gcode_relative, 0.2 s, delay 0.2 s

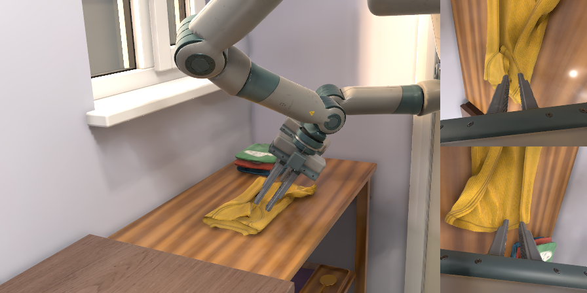R 431 -211 823, 56 0 -83, 83 0 56, 23. L 379 3 824, 53 20 -83, -78 -28 -56, 20. Base. Camera -99 1024 1285, 48 -83 -27, -87 -49 -5

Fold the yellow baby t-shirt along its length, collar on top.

T1 G91 G1 X-7.0 Y0.8 Z13.2 A-0.2 B3.5 C0.0 S22.6
T2 G91 G1 X-2.3 Y-0.2 Z12.7 A-1.5 B3.1 C0.7 S20.0
